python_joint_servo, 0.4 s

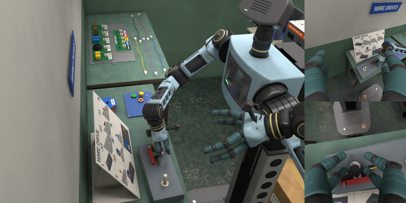R joints 43 15 -64 91 57 -102 -19, 377 -19 88, -23 3 -97, 14 99 0, 35, tips 19 -25 131, 19 26 131, -19 25 131, -19 -26 131. L joints -23 57 84 138 -67 90 -83, 328 332 510, 74 -44 -51, -45 -89 10, 112, tips 19 66 131, 19 -66 131, -19 -66 131, -19 66 131. Torso joints 785. Base. Camera 596 837 1056, -15 -77 -62, -98 18 1
right.servo_j([0.742, 0.267, -1.112, 1.582, 1.000, -1.786, -0.328])
right.gripper.move(0.035)
right.move_thumb(0.019, -0.025, 0.131)
right.move_index(0.019, 0.026, 0.131)
right.move_middle(-0.019, 0.025, 0.131)
right.move_ring(-0.019, -0.026, 0.131)
left.servo_j([-0.395, 0.998, 1.462, 2.417, -1.164, 1.567, -1.444])
left.gripper.move(0.112)
left.move_thumb(0.019, 0.066, 0.131)
left.move_index(0.019, -0.066, 0.131)
left.move_middle(-0.019, -0.066, 0.131)
left.move_ring(-0.019, 0.066, 0.131)
torso.move(0.785)
base.move(0.000, 0.000, 0.000)

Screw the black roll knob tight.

right.servo_j([0.931, 0.232, -1.365, 1.541, 1.017, -1.823, -1.268])
right.gripper.move(0.034)
right.move_ring(-0.019, -0.025, 0.131)
left.servo_j([-0.395, 0.998, 1.462, 2.417, -1.163, 1.568, -1.444])
